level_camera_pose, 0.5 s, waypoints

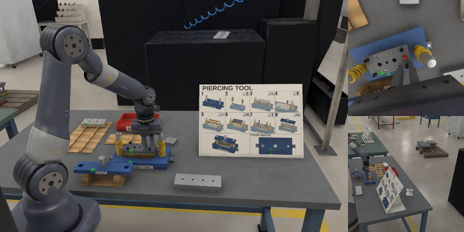R -124 571 911, 0 100 0, 99 0 -12, 17. Base. Camera 650, -2 43 90, 100 4 0
R469643478500600500599500488017 B500500500

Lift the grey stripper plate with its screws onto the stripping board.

R472643476500600500599500488014 B500500501
